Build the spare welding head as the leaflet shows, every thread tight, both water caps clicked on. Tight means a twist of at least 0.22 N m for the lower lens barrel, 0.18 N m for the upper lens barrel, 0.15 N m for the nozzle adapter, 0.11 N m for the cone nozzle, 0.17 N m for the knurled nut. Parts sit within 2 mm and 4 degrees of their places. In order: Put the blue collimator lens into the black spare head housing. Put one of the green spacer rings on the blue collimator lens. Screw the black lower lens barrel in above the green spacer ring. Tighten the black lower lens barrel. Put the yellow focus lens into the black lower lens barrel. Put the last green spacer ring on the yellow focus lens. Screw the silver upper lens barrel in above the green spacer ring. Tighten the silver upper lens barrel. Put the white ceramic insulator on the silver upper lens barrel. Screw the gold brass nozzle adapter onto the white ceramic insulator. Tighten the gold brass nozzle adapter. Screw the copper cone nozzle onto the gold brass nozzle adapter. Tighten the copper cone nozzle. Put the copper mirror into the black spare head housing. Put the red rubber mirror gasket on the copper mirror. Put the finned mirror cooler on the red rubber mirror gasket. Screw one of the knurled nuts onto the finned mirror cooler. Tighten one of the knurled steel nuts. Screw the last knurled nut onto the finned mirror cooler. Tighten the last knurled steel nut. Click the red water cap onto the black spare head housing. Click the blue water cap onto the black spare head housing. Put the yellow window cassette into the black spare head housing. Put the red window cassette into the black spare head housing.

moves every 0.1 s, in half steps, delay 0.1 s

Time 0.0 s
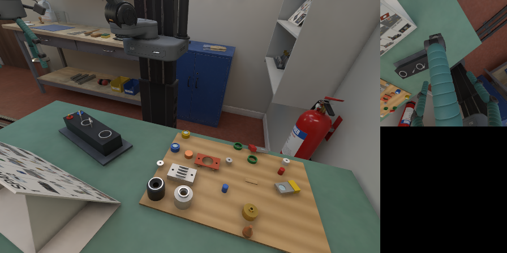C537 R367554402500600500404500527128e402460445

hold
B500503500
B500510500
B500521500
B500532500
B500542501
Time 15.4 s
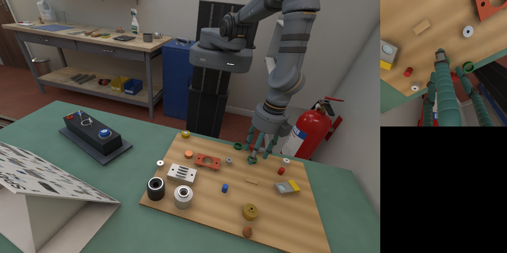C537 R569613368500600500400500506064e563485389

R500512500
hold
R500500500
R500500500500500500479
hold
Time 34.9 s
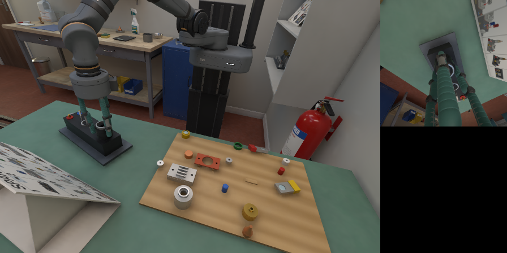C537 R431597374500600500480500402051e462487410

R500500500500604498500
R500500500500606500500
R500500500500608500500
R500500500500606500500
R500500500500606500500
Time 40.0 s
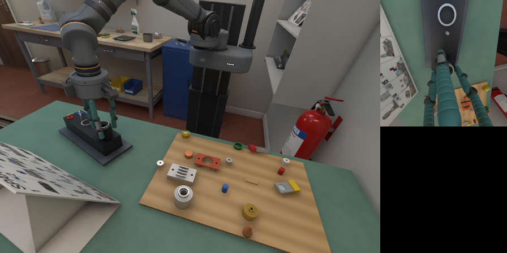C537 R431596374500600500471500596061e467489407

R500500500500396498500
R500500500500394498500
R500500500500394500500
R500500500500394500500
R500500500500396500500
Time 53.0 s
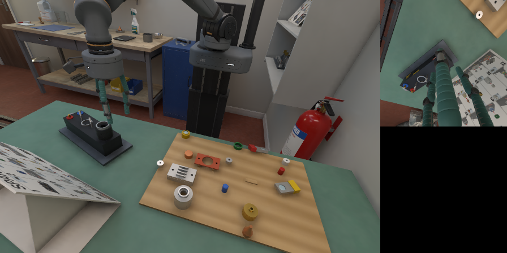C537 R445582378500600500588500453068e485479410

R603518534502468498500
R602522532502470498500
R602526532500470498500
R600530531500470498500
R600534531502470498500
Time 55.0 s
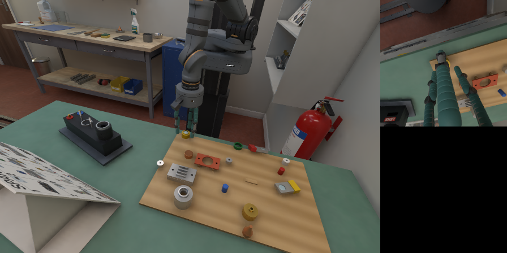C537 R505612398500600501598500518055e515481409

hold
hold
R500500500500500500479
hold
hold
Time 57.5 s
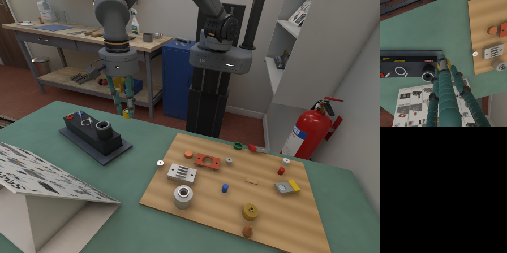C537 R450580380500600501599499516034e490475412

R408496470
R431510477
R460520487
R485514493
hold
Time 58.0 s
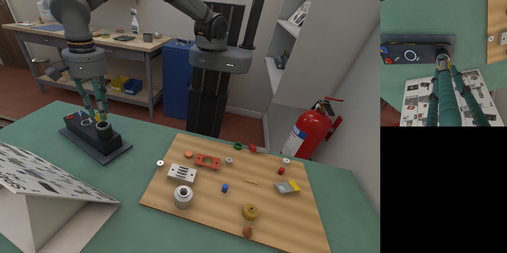C537 R431581374501600501599499516034e474485409

hold
R500500500
R498502500
R500512502
R500520502
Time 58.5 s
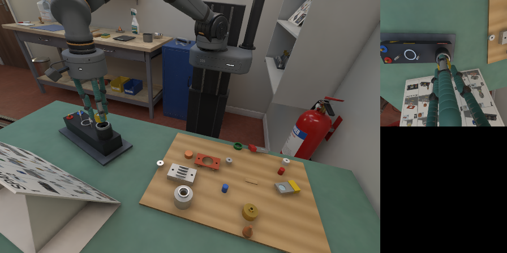C537 R431582374500600500599500516034e474486409

R500522500
R500518498
R500516500
R500514500
R500510500
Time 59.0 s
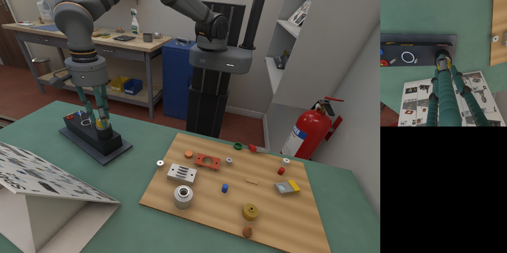C537 R432587374500600500599500516034e473488408

R500508500
R500506500
hold
hold
R500502500500500500513
hold
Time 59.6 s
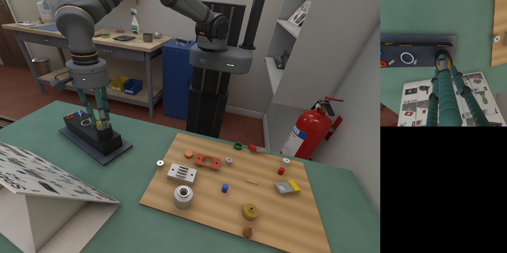C537 R432588374500600500599500516034e473489407

hold
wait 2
R500500500
hold
hold
R500480500
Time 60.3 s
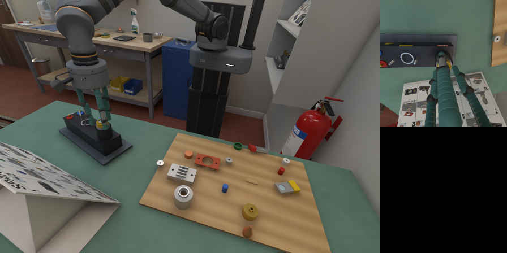C537 R432589374500600500599500516048e473489407

R502460500500500500521
R516448501500496500500
R536450504500488500500
R566462506500480500500
R592476507500472498500
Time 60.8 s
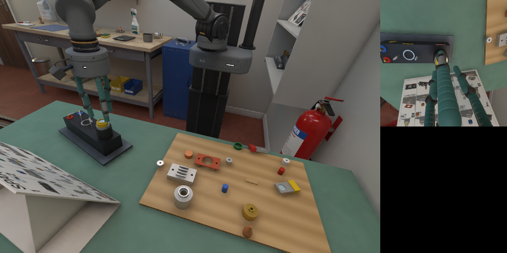C537 R435579374499600500598501520058e477482409

R605488508502468498500
R609496509502466500500
R609504507502468500500
R609508509502468498500
R609512509502468498500
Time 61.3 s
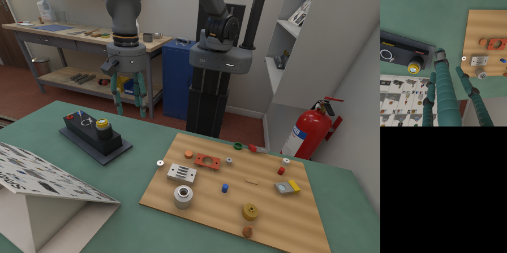C537 R462576377499600499588501547069e498470412

R607514508502468498500
R607516508502466498500
R605518508500468498500
R607522508500468498500
R607524508500466500500
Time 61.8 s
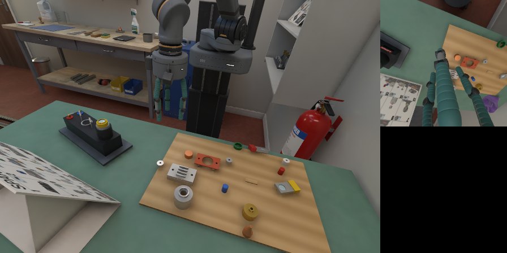C537 R491580379499600500570501572069e516464413

R605524508502466500500
R607528508502468498500
R605530508500468498500
R603532508500468498500
R603534508500468500500
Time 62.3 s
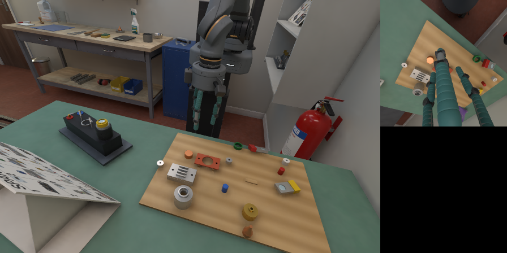C537 R520588382499600500544500590069e533464411

R603538508500468500500
R601542507500466498500
R596546508500468498500e567532484
R589554507498468500500e567540482
R578558508498470500500
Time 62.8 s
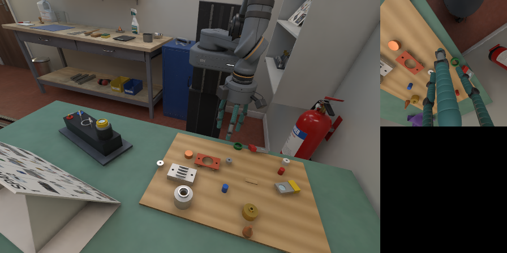C537 R547599384500600501515499599069e550470406

R550552505500480500500
R525542499500492498500
R508522500498498498500
R502506500
hold
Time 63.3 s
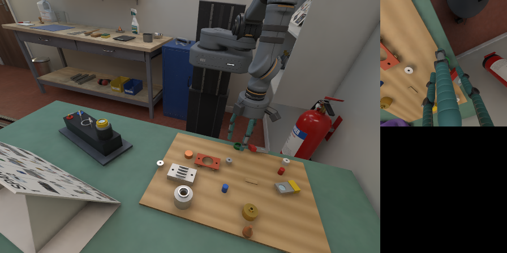C537 R559611385500600500500500600069e559480400

hold
R500514500500500500482
R500528502
R502530502
R500522500
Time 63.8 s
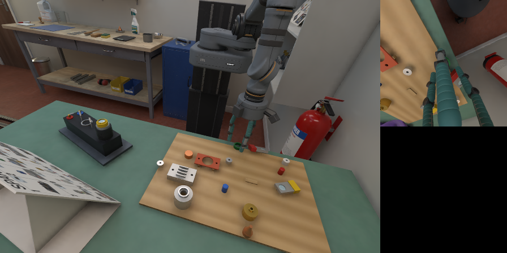C537 R559613385500600500500500600065e559482399

R500512500
hold
hold
R500500500500500500479
hold
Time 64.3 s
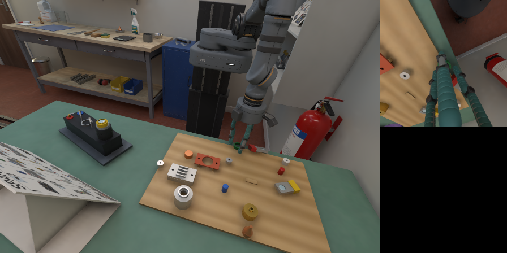C537 R559617385500600500500500600051e559485397

hold
hold
hold
hold
hold
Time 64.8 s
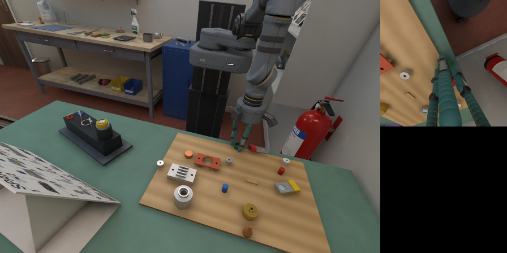C537 R559617385500600500500500600034e559485397

hold
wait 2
R500480500
R494458499
R474444498
R451438498
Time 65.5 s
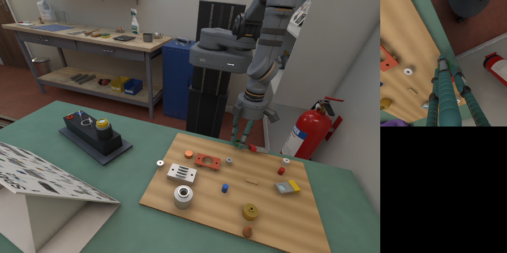C537 R558611385500600499499501600034e559481400

R429440495502498500500
R414444492
R406452492
R403456494
R401460493
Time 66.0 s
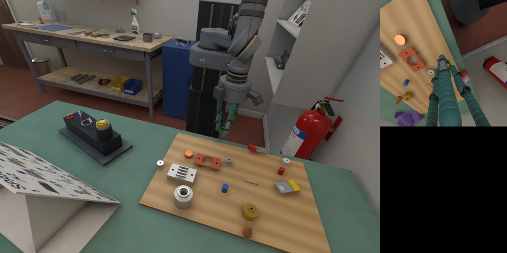C537 R537596383500600500498500600034e545469406

R399464493500498500500
R400468491
R400468491
R399470493
R399472493
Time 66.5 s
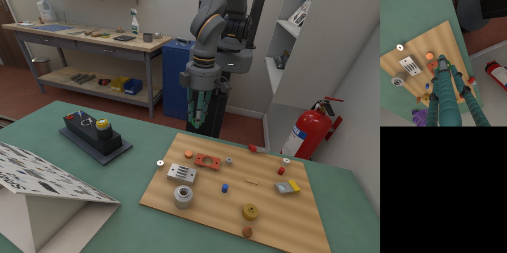C537 R510586381501600500498500600034e527464411

R398474490500498502500
R398476490
R397478492
R397478492
R397480492500498500500
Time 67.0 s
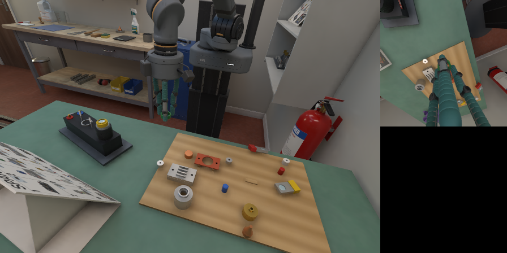C537 R483579379500600500497500600034e511464412

R395484492
R396486490
R396488490
R395492492
R395496492498498502500
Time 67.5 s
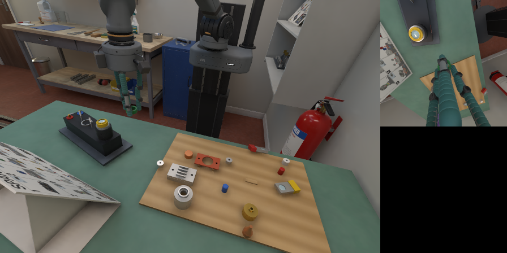C537 R455575376500600501496499600034e492469411

R402506491
R411514493
R438522495
R466524497
R488516497
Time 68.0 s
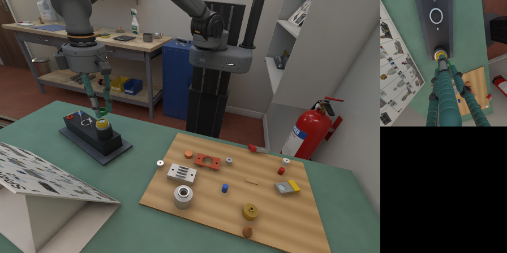C537 R432578374501600500495500600034e474480410

R498506498
hold
hold
R500512500
R500524500
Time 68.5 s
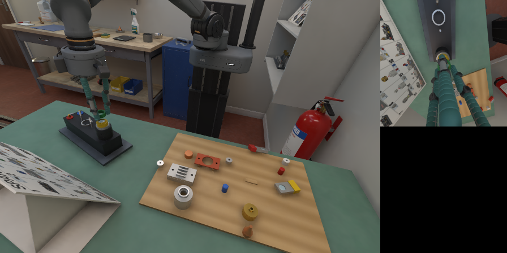C537 R431580374500600500495500600034e472482410

R500526500
R500522500
R500516500
R500512500
R500508500
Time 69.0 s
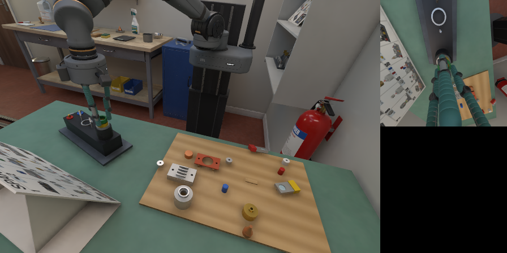C537 R431586374500600500495500600034e471484409

hold
hold
R500502500500498500513
hold
hold
hold
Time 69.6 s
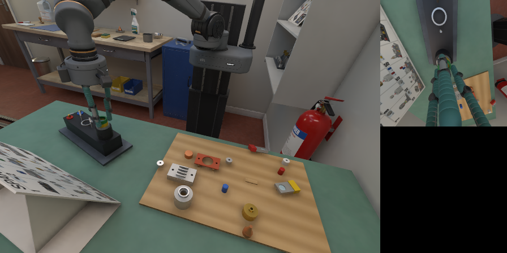C537 R431586374500600500494500600039e471485408

hold
hold
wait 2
R500480500
R502460498500500500538
R515452489500494500500
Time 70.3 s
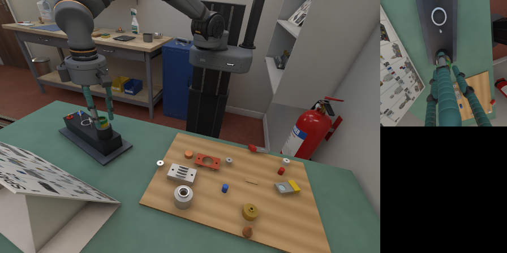C537 R432585374500600500494500600047e471484409

R531456478502486498500
R553468460502476498500
R573482446500468500500
R582494440500464500500
R582502442500464500500
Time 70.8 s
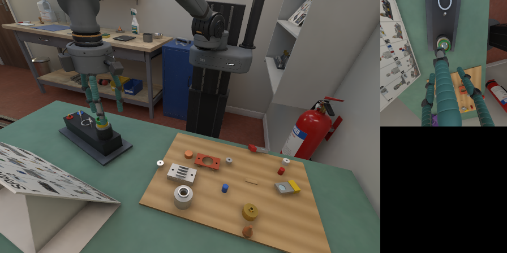C537 R442575366500600500477500597080e480479406

R580510441500464500500
R580514441500464500500
R580518441500464500500
R582520442500462500500
R580524441498462500500
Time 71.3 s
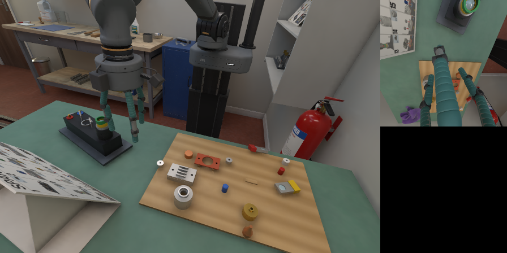C537 R465578350500600500446500584085e492480397

R580528441498464498500
R578530441500464498500
R578534443500462500500
R575540444498462500500
R573544446498464500500
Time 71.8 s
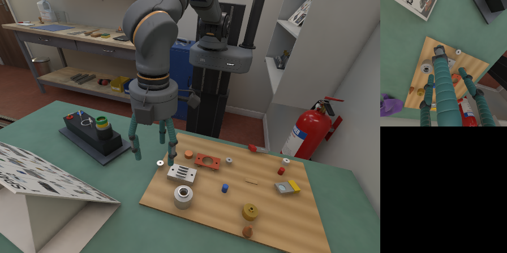C537 R486585335500600501420499560085e504489386

R566550449498464500500
R561556454498466500500
R539552470498478500500
R520542484498490500500
R504522493
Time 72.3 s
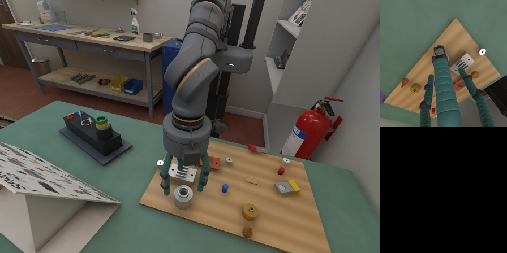C537 R503599323500600501406499533085e513506378

hold
R498500498498500500500
hold
R498502500498500500482
R498514500
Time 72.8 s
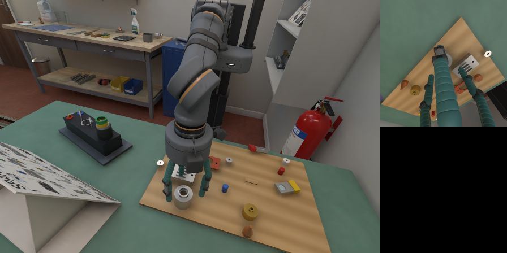C537 R504602322500600500405500532085e513508377

R500528500
R500538500
R500540500
R498534500
R498524500
